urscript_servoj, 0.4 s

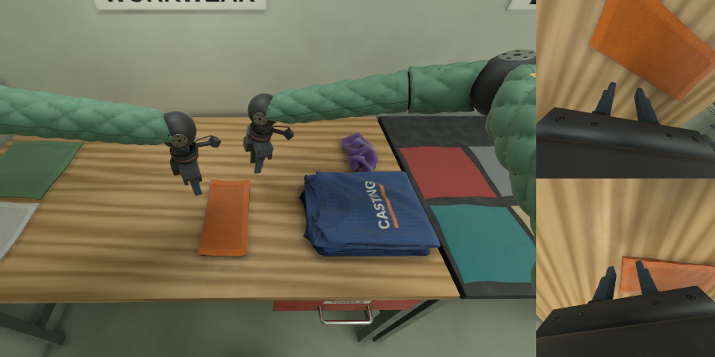R joints 87 25 -107 99 86 -64 -35, 741 41 893, 0 14 -99, -94 -33 -5, 36. L joints 96 50 -118 119 81 -66 0, 642 214 904, 0 -1 -100, -94 -34 1, 34. Torso joints 748. Base. Head 0 48. Camera 144 3 1504, 66 0 -75, 0 -100 0
servoj([1.5250, 0.4379, -1.8737, 1.7291, 1.5071, -1.1171, -0.6143]) # right
rq_move(172) # right
servoj([1.6700, 0.8690, -2.0668, 2.0838, 1.4097, -1.1598, 0.0040]) # left
rq_move(176) # left
set_torso([0.748])
set_base([0.000, 0.000, 0.0000])
set_head([-0.0017, 0.8388])

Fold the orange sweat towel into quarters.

servoj([1.5396, 0.3774, -1.9059, 1.6951, 1.5056, -1.1576, -0.3628]) # right
servoj([1.6517, 0.8694, -2.0533, 1.9735, 1.4736, -1.0971, -0.3437]) # left
set_torso([0.747])
set_base([0.000, 0.000, 0.0002])
